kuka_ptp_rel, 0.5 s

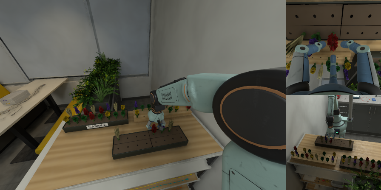R joints -6 9 110 -3 44 -51, 458 40 159, 16 -1 -99, 51 86 8, 44, tips 0 -31 146, 26 15 146, -26 15 146. Torso joints 270. Base. Camera 60 193 660, 83 -16 -54, -19 -98 0

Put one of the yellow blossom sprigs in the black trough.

PTP_REL {A1 -4.89, A2 10.46, A3 -17.83, A4 -5.81, A5 4.80, A6 16.76}
GRIP(49.1)
SET_thumb({thumb_x 0.0, thumb_y -1.0, thumb_z 0.6})
SET_middle({middle_x -1.0, middle_y 1.0, middle_z 0.5})
